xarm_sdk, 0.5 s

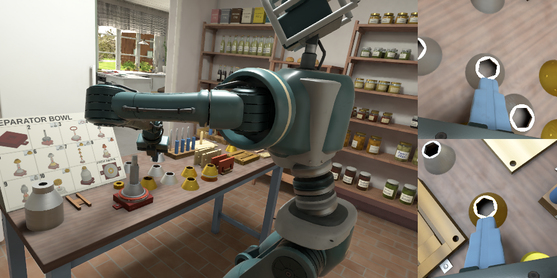R 529 -504 85, 29 50 -82, 87 -50 0, 0. L 522 89 81, 37 -44 -82, -76 -65 0, 0. Base. Camera -257 727 470, 61 -74 -28, -75 -65 10
right.set_servo_cartesian([529.4, -504.0, 84.6, 179.7, -35.3, 60.1])
right.set_gripper_position(0)
left.set_servo_cartesian([522.2, 89.2, 81.1, 179.9, -35.0, -49.7])
left.set_gripper_position(0)
base.move(0.0, 0.0, 0.0)

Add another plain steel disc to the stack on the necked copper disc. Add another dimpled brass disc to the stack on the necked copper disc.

right.set_servo_cartesian([540.2, -481.9, 67.2, 179.7, -35.3, 60.2])
left.set_servo_cartesian([536.7, 71.7, 65.4, 180.3, -34.6, -49.4])
left.set_gripper_position(27)
base.move(0.1, 0.0, 0.0)
